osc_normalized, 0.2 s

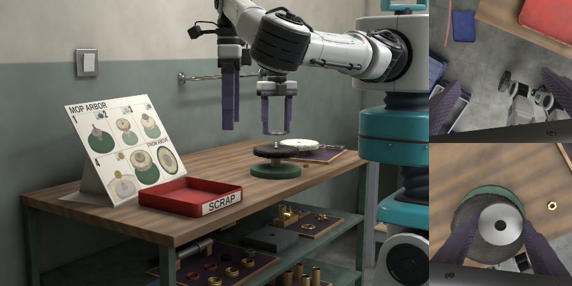R 546 -213 961, 0 1 -100, -58 -81 0, 68. L 320 371 1075, 0 0 -100, 50 -87 0, 128. Base. Camera -359 1329 1227, 60 -79 -17, -80 -60 -1

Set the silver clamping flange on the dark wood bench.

[0.160, -0.269, -0.027, 0.000, 0.000, 0.000, 0.10, 0.000, 0.000, 0.000, 0.000, 0.000, 0.000, -1.00, 0.000, 0.000, 0.000]
